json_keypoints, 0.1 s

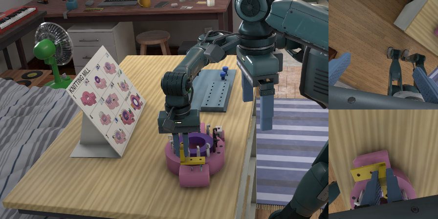R 510 23 116, 0 -1 -100, 98 -19 0, 12. L 387 331 388, 0 0 -100, 0 -100 0, 110. Base. Camera 608 1077 800, -5 -89 -46, -99 11 -10
{"right": {"points": [510.1, 23.8, 235.6, 494.4, 26.1, 115.6, 525.5, 19.9, 115.7]}, "left": {"points": [387.4, 331.0, 507.5, 387.4, 266.0, 387.5, 387.4, 396.0, 387.5]}, "base": [0.0, 0.0, 0.000]}

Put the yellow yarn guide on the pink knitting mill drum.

{"right": {"points": [509.6, 22.5, 230.8, 499.6, 24.6, 110.8, 519.4, 20.6, 110.8]}, "left": {"points": [387.1, 331.1, 507.6, 387.2, 266.1, 387.6, 387.2, 396.1, 387.6]}, "base": [-0.1, 0.0, 0.000]}
